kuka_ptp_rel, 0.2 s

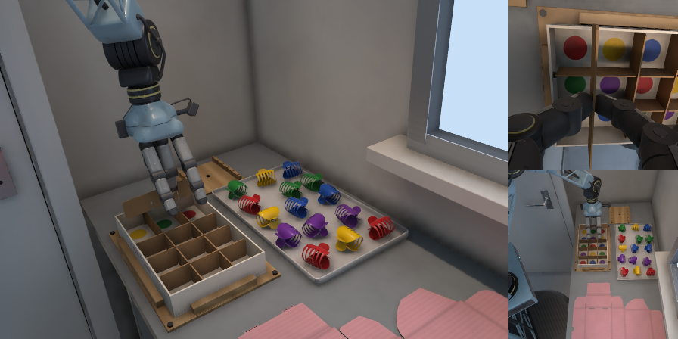R joints -17 31 0 109 -6 45 141, 637 159 106, -5 -9 -99, -49 -87 11, 0, tips 0 -11 175, 30 99 175, 0 8 178, -30 102 174. Torso joints 458. Base. Camera 47 -392 527, 77 45 -46, 47 -88 -8

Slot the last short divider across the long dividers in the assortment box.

PTP_REL {A1 -0.07, A2 -0.55, A3 -0.13, A4 1.49, A5 -0.04, A6 -1.02, A7 0.06}
